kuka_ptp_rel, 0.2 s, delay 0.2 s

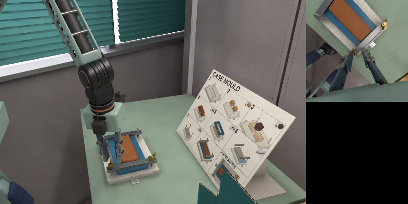R joints -15 33 -37 127 -126 -36 -125, 412 -75 96, 9 14 -99, 86 -50 1, 31. Torso joints 394. Base. Camera 341 -709 568, 28 86 -42, 95 -31 -1

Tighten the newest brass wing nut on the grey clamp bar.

PTP_REL {A1 -0.47, A2 0.55, A3 -0.27, A4 -0.82, A5 -0.98, A6 -0.52, A7 1.37}
